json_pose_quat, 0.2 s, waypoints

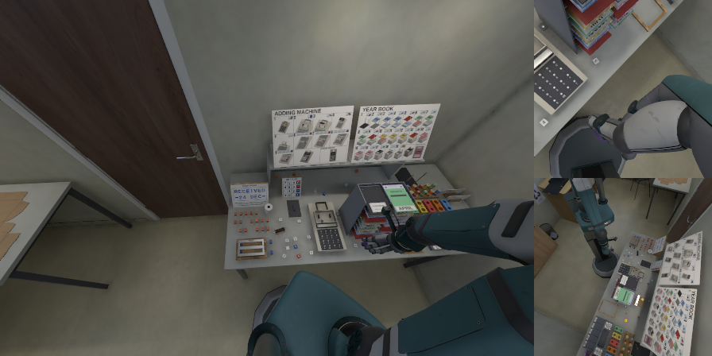R 364 36 397, -41 44 -80, 55 -58 -60, 0, tips 49 49 118, 21 48 122, 6 38 106. Base. Camera -2 219 1077, 46 36 -81, 62 -79 0
{"arm": {"position": [0.364, 0.036, 0.397], "rotation": [0.294, -0.882, -0.349, 0.115], "gripper": 0.000, "thumb": [0.049, 0.049, 0.118], "index": [0.021, 0.048, 0.122], "middle": [0.006, 0.038, 0.106]}, "base": [0.000, 0.000, 0.000]}

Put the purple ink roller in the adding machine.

{"arm": {"position": [0.364, 0.035, 0.397], "thumb": [0.048, 0.048, 0.117], "index": [0.021, 0.048, 0.121], "middle": [0.006, 0.038, 0.105]}, "base": [0.000, 0.000, 0.089]}
